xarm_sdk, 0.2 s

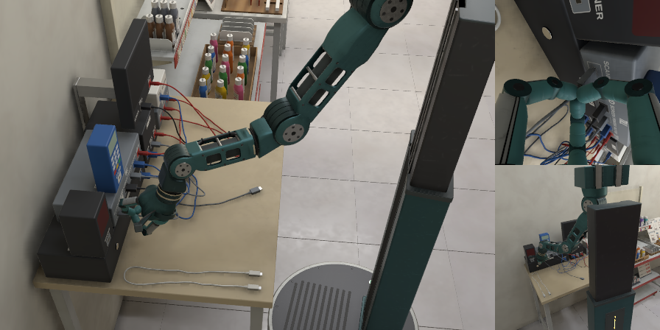R 587 276 119, 73 -10 -68, 47 -64 60, 0, tips 0 -8 138, 7 4 133, -8 5 137. Base. Camera 69 1140 1220, 18 -70 -69, -97 -26 1
arm.set_servo_cartesian([587.5, 275.7, 119.4, 138.5, -24.9, 56.7])
arm.set_gripper_position(3)
arm.move_thumb(0.0, -8.1, 137.6)
arm.move_index(6.9, 4.0, 133.0)
arm.move_middle(-8.2, 4.7, 137.4)
base.move(0.0, 0.0, 0.0)

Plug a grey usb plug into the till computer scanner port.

arm.set_servo_cartesian([592.1, 276.6, 121.0, 135.4, -27.3, 59.5])
arm.set_gripper_position(0)
arm.move_thumb(0.0, 4.8, 127.6)
arm.move_index(-1.1, -1.0, 126.0)
arm.move_middle(8.8, -5.2, 123.4)
